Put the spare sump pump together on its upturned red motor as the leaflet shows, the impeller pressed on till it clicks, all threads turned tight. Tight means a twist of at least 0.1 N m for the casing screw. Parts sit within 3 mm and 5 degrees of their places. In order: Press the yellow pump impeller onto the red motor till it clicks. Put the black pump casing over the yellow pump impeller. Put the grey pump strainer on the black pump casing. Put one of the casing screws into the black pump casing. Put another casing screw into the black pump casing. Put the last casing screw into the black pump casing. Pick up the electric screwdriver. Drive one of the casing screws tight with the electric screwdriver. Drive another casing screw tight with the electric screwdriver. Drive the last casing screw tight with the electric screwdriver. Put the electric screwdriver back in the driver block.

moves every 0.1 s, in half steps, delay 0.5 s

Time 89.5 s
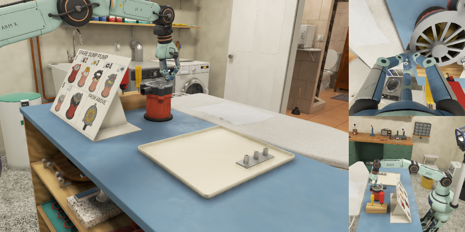C518 R497544530514597519401512511005t500490647i509505647m490506647e423483461

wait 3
R497480500500506500500t500488500i510506500m490506500
R494460501502514501500t500478500i519511500m481511500
R482452504504528501500
R471454509504544501500
R456454512506556502500
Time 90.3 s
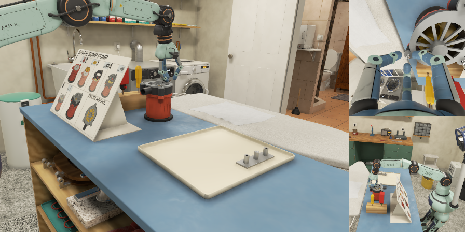C518 R497544530514597519401512511027t500479647i519511647m482511647e423483461

R447460515508564503500
R445466514509570504500
R445470517508572506500
R447474518507572508500
R448478516508574509500
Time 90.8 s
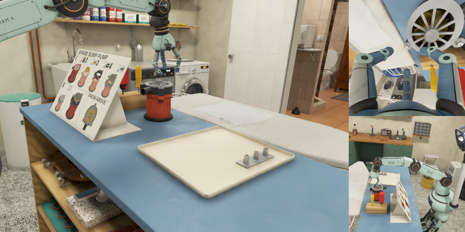C518 R491532532519597518410510543069t500457647i537521647m463522647e416472461

R447480515510574510500
R447478515509572512500
R448480516508570513500
R449484515508570513500
R445484517508572516500
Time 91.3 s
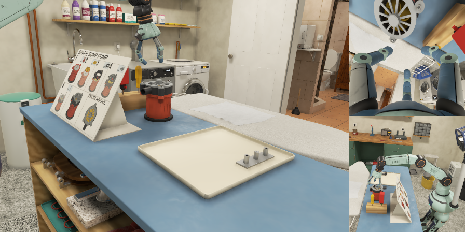C518 R477524536524597511456501590070t500457647i537522647m463522647e406462462

R443484517510570517500
R441488516508568516500
R442492514508562516500
R447504515507554515500
R458514514505544514500
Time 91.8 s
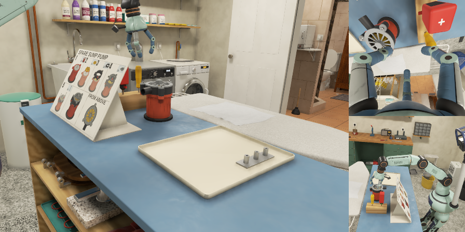C518 R462519540517598504524492597071t500457647i537522647m463522647e401463467

R474524508504530511500
R488526503504520508500
R497518500502510504500
hold
R500502500500500500500
